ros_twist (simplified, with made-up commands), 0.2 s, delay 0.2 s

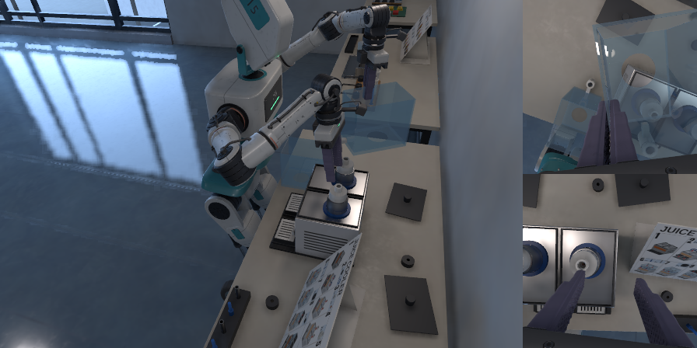R 424 -301 1120, 15 -2 -99, -10 -100 0, 67. L 470 34 1196, 1 1 -100, 51 -86 0, 3. Base. Camera 537 -1153 1809, -29 72 -63, 94 32 -6

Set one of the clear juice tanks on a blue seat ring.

right_twist: {linear: {x: 0.000, y: 0.000, z: 0.000}, angular: {x: 0.00, y: 0.00, z: 0.00}}
right_gripper: {position: 0.067}
left_twist: {linear: {x: -0.083, y: -0.094, z: -0.002}, angular: {x: 0.00, y: 0.01, z: -0.68}}
left_gripper: {position: 0.000}
cmd_vel: {linear: {x: 0.000, y: 0.000}, angular: {z: 0.00}}
